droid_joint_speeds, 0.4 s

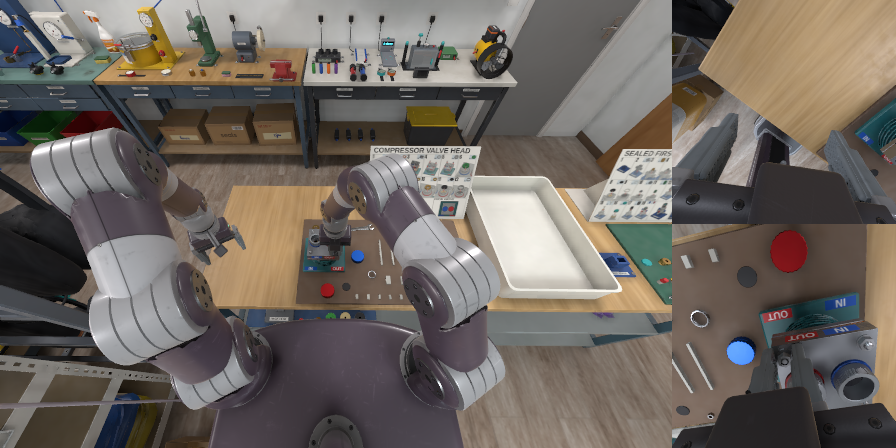R joints -28 34 34 85 0 28 -150, 416 3 131, 0 0 -100, 2 100 0, 18. L joints 25 14 30 108 0 27 4, 364 332 216, 1 0 -100, 49 -87 0, 94. Torso joints 856. Base. Head 0 55. Camera 15 2 861, 57 0 -82, 0 -100 0

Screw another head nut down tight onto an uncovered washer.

[0.00, 0.00, 0.00, 0.00, 0.00, 0.01, 0.01, 0.87, 0.00, 0.00, 0.00, 0.00, 0.00, 0.00, 0.00, 0.00, 0.000, 0.000, 0.000, 0.000, 0.00, 0.00]
